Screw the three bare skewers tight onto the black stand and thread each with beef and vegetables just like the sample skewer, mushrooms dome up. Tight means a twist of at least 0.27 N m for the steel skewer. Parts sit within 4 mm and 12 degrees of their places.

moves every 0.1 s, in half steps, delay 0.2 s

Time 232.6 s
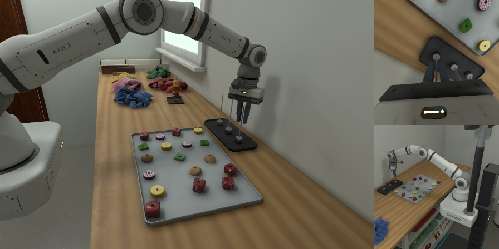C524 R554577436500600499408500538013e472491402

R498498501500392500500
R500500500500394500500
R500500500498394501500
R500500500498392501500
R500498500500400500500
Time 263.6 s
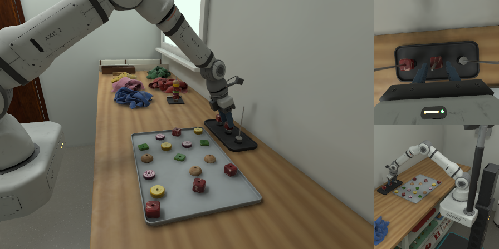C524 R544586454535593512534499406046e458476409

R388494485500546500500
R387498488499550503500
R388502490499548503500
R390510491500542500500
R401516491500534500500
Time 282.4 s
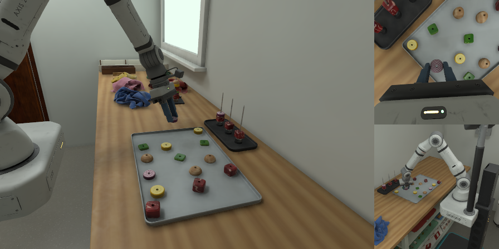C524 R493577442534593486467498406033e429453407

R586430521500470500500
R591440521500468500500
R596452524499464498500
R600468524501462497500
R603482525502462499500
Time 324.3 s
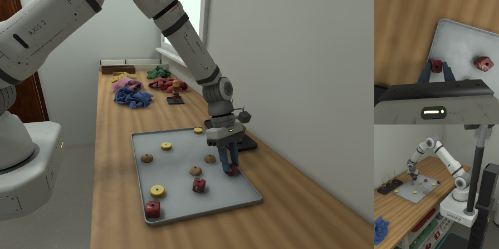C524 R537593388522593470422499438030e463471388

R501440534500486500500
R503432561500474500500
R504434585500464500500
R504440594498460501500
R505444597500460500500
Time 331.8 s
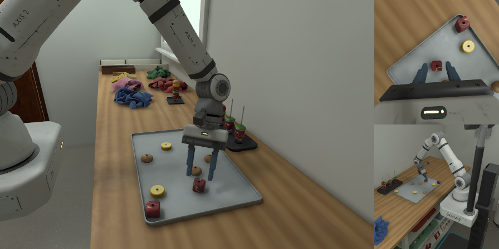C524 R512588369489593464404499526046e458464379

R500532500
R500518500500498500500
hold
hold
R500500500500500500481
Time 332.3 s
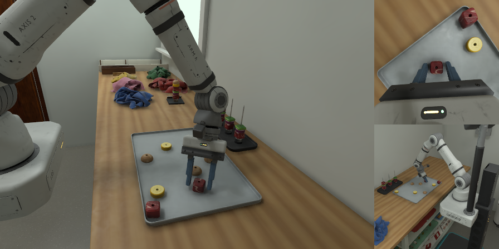C524 R512595369490593464403498524046e462467380

hold
hold
hold
hold
hold
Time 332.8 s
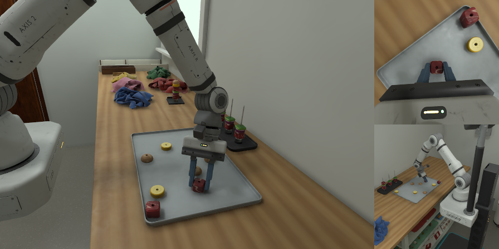C524 R512596369490593464403498524031e462468380

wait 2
R501478502500498500500
R504456509499492498500
R514442533499476498500
R523442557500458500500
R535446574499446503500
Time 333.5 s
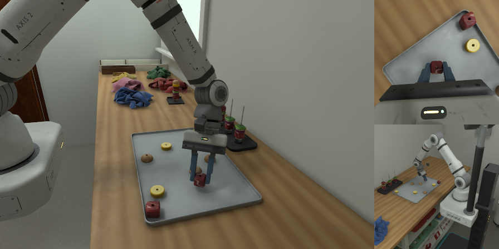C524 R513588371493593463401499516030e458464381

R535454576498442501500
R534458577500442500500
R534460579502442499500
R535460581502442499500
R535460581500442500500
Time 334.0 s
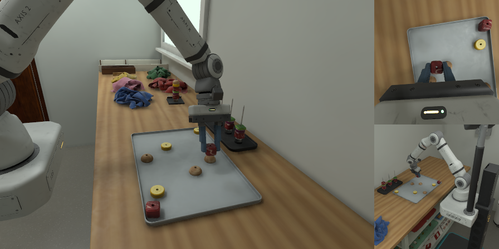C524 R522577389509592463404498471030e452460388

R532460580500442500500
R532460580500442500500
R533458582500442500500
R534458583500442500500
R533460582502442499500
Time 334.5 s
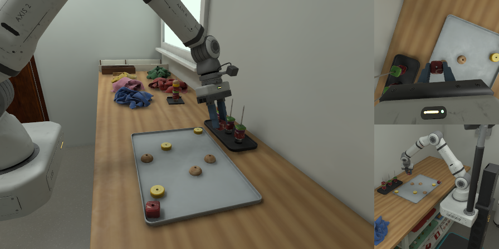C524 R531566412528593474436498423030e446458395

R533462582502440499500
R531466582500440500500
R529470583500442500500
R529478583500442500500
R531486580502442499500
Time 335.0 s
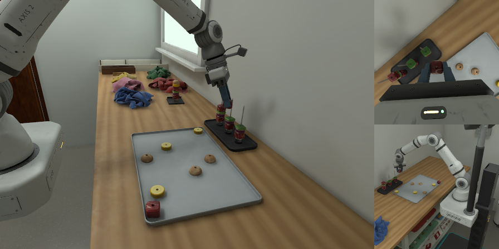C524 R540557434536593492483498401030e446459399

R528492579502444499500
R526498574500448500500
R519500557500460500500
R512502536500472500500
R505500517
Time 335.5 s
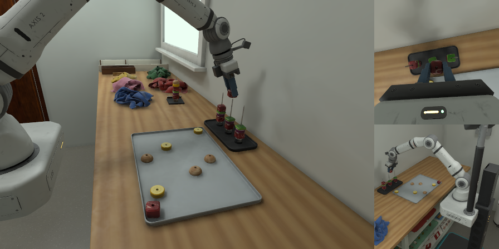C524 R547555452536593508527498404030e450464403

hold
R500498500502500499500
hold
hold
hold
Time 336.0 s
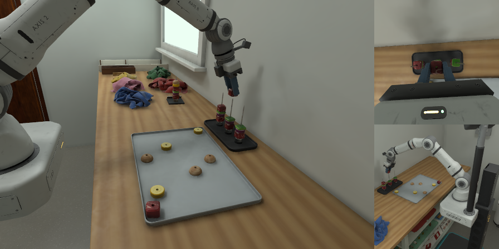C524 R548555455536593512535498406030e452467405

R500514500
R500528500
R500548500
R500562500
R500574500
R500576500
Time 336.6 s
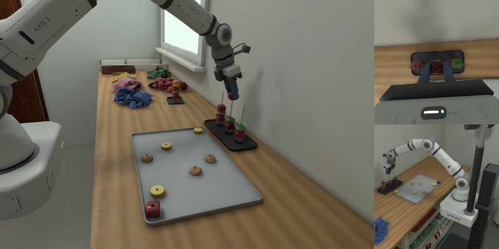C524 R548562455535593512535499406030e454470406

R500564500
R500544500
R500520500
R497506499500500500516
hold
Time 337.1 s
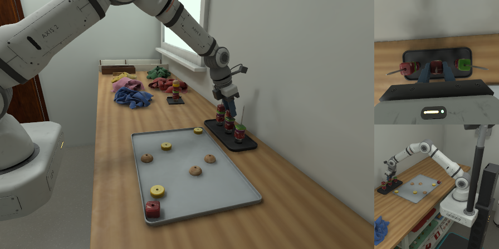C524 R548578455536593512535499406030e458475408

hold
R500500500
hold
hold
hold
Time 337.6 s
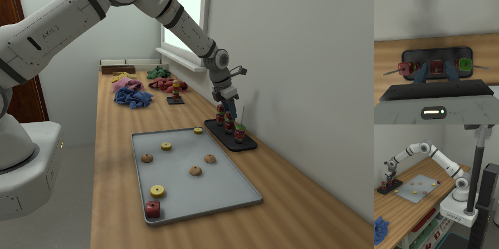C524 R548578455535593512535499406046e458475408

hold
R480492493
R455484484
R426472472500502500500
R409470457500506500500
R416480433500524500500
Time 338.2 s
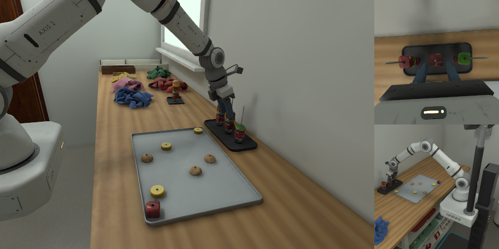C524 R540575452536593512534499406046e453468406

R431496409501542502500
R447508396499554503500
R454512391498560501500
R457512390498562501500
R457512388500562500500
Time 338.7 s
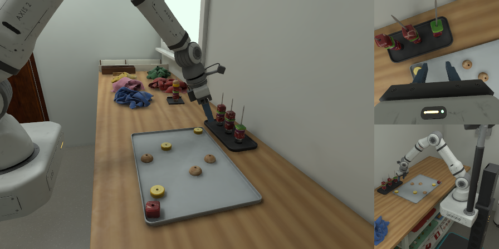C524 R522574430537593498499499400046e441455397

R455514389500562500500
R453514390498562501500
R456512391498560501500
R456512391498560501500
R453512390500562500500
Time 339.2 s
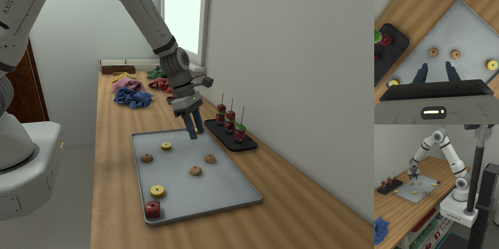C524 R510577402531593479447499415046e438451389

R451512390498562501500
R452512392498560501500
R453512394498560501500
R451512395500562500500
R451514395500560500500
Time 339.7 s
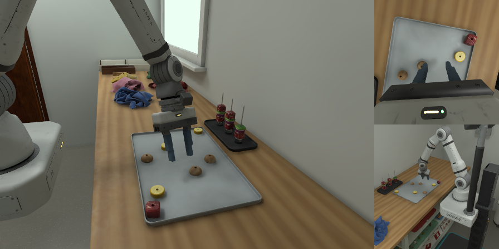C524 R499580376518593467414499450046e438449382

R451520397498552501500
R457526405498542501500
R467526429498526501500
R479520454500512500500
R490512480
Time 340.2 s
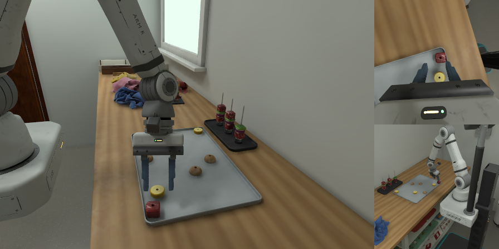C524 R486585351501593462400499494046e440449371

R498504494
hold
hold
hold
R500504500500494500500
R500508500500488500500
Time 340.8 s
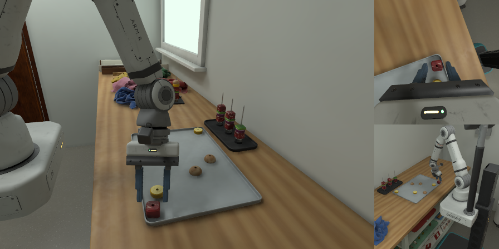C524 R485587347500593463400499496046e442450368

R499518498500486500500
R501526497500486500500
R502526499
R500518500
R500508500
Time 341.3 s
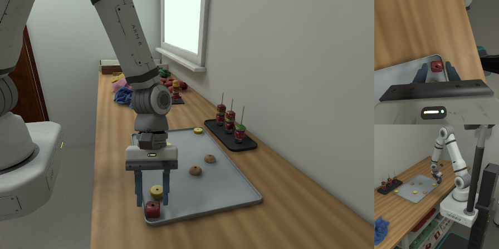C524 R485591347504593463401499487046e444451368

hold
hold
R498500501500498500481
hold
R500500500500500500500
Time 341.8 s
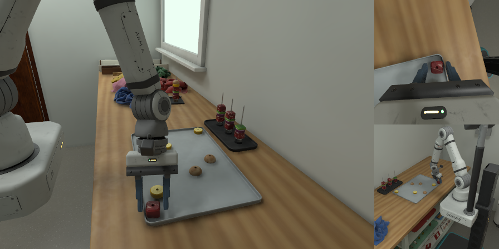C524 R485593347504593463401499485045e446453368

hold
hold
hold
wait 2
R502478504500498500500
R509454511500494500500
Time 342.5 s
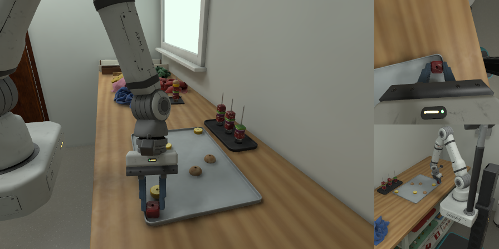C524 R485593347504593463401499486030e446453368

R530440537500480500500
R552442563500464500500
R568448582498454501500
R571452590500450500500
R571454590500448500500
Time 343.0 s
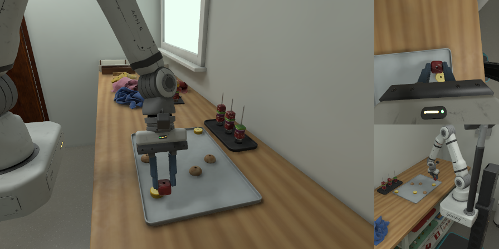C524 R494580358512593464407498464030e437447373

R571456590502448499500
R572456592502450499500
R572456592500450500500
R572456592500450500500
R572456592502450499500
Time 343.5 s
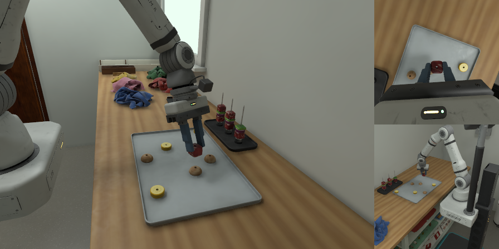C524 R513569382526593473433498426030e435447380

R569456591502448499500
R569456591500448500500
R570458592500448500500
R571460594502448499500
R572468596502448499500
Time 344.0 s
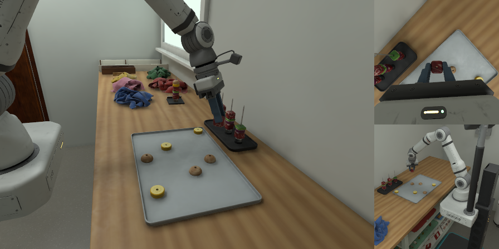C524 R530558403534593486468498405030e438449385

R572476596502448499500
R571490594500448500500
R564498588499450498500
R549502568501462497500
R533502545502474499500
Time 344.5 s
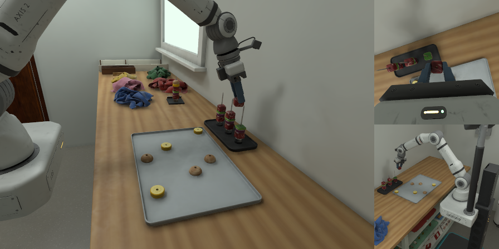C524 R548552428536593503514498401030e448458392

R515500522502486499500
R505500507
hold
hold
hold
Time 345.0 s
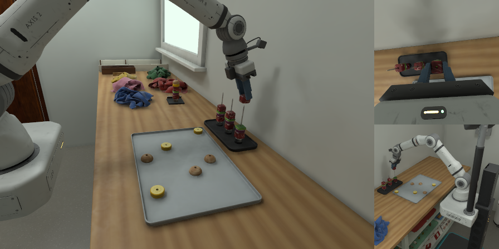C524 R554553437536593510531499405030e454464396

hold
R499512498
R501528497
R502548499
R500562500
R498574501
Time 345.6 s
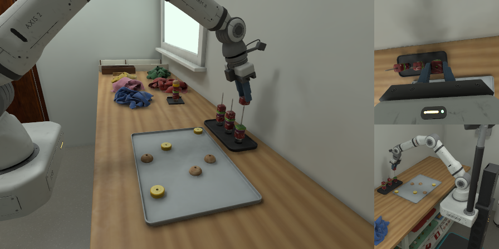C524 R555557436536593510530499405030e455466396

R500578500
R500566500
R500542500
R497518499
R497506499500500500516
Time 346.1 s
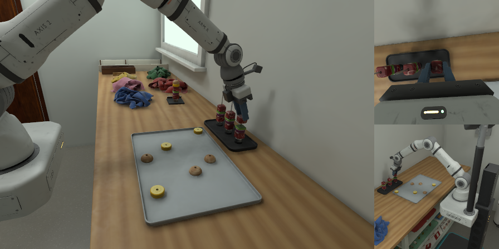C524 R555574436536593510530499405030e460472399

hold
hold
hold
hold
hold
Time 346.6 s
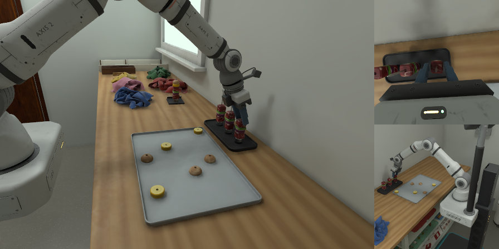C524 R554576436536593510530499405043e460472399

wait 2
R485494495500502500500
R463488489500506500500
R434484481500514500500
R413488477500526500506
R403504475500538500500
